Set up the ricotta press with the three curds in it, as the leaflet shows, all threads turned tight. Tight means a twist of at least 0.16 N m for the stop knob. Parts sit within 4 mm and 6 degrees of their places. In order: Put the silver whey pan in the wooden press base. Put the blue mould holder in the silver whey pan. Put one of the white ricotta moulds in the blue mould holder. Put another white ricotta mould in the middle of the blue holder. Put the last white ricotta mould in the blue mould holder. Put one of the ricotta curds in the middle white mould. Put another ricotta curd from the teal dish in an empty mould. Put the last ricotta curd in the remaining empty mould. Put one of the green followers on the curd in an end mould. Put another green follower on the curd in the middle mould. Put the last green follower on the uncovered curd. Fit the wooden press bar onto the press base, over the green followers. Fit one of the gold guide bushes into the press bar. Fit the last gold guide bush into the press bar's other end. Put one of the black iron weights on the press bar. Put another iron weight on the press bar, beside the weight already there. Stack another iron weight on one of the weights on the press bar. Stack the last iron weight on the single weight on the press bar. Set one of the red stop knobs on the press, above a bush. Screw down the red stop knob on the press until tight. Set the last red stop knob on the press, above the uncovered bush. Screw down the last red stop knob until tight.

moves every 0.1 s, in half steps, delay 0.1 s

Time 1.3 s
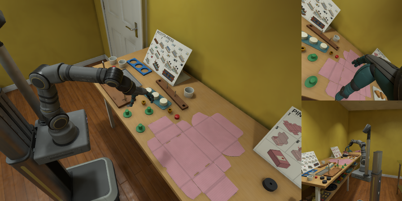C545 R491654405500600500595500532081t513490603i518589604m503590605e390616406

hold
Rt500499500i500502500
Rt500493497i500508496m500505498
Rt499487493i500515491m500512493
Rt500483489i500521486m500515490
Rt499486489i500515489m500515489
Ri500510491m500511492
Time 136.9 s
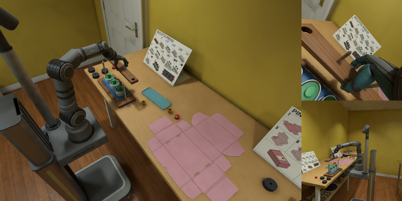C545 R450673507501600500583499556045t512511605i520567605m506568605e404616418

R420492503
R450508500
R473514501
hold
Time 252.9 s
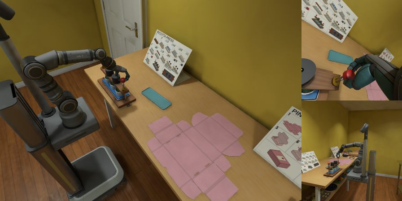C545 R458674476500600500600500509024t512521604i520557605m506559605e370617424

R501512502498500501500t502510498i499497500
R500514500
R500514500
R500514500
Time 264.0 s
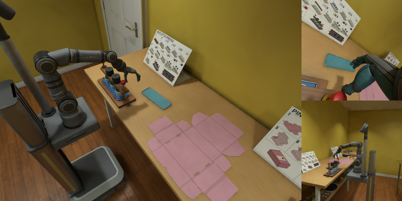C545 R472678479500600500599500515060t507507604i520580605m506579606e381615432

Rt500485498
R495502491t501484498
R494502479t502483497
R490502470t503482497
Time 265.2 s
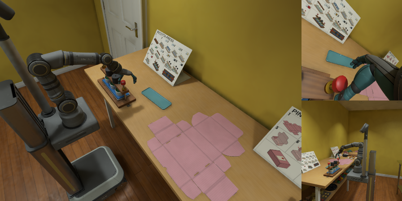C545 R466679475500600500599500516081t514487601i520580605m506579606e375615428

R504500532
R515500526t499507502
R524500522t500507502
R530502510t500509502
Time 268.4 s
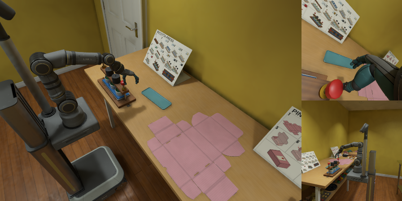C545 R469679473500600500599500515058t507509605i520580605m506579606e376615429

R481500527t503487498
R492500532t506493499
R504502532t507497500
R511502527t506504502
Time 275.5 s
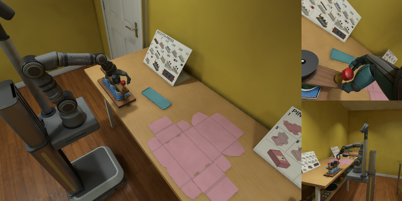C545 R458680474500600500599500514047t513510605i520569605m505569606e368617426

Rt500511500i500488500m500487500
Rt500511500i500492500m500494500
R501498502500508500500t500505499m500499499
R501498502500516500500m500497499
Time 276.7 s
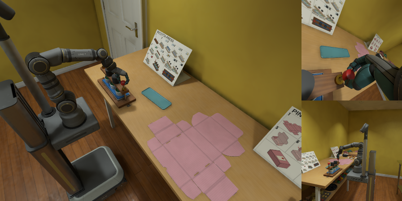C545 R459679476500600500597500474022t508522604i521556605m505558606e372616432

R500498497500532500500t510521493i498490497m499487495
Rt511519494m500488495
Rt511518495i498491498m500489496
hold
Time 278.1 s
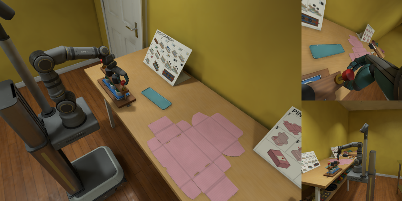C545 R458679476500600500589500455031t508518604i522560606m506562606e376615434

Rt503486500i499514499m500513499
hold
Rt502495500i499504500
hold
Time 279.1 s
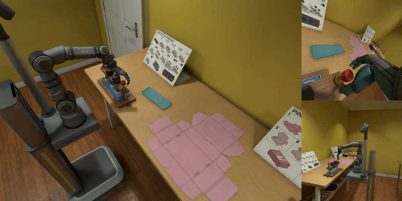C545 R458677475500600500591500458060t513503604i520575606m506576605e375615434

R489438496500458500500
R484436492500452500500
R477438487500450500500
R475438481500450500500
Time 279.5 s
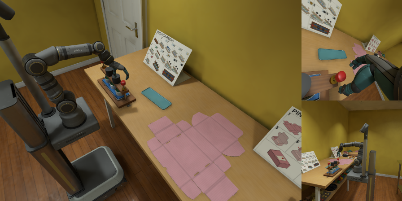C545 R456668475500600500598500480060t513503604i520575606m506576605e369616430

R477442480500456500500
R483450481500468500500
R492464486500480500500
hold
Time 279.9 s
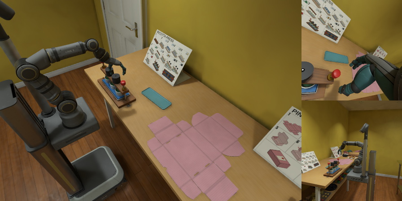C545 R452658472501600500600499503060t513503604i520575606m506576605e362619424

hold
hold
R503498500
hold
hold
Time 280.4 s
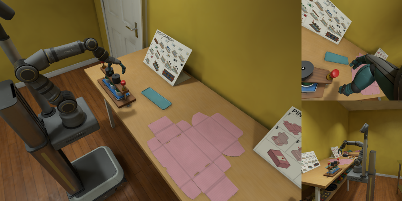C545 R452657471501600500600499506060t513503604i520575606m506576605e362619423

hold
hold
hold
hold
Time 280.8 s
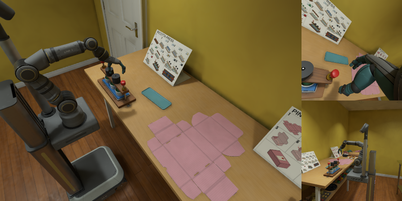C545 R452657471501600500600499506060t513503604i520575606m506576605e362619423

hold
hold
hold
hold
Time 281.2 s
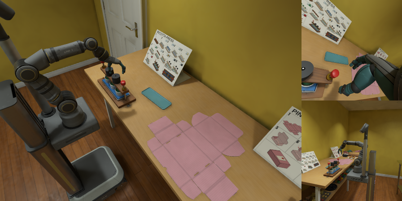C545 R452657471501600500600499506060t513503604i520575606m506576605e362619423

done
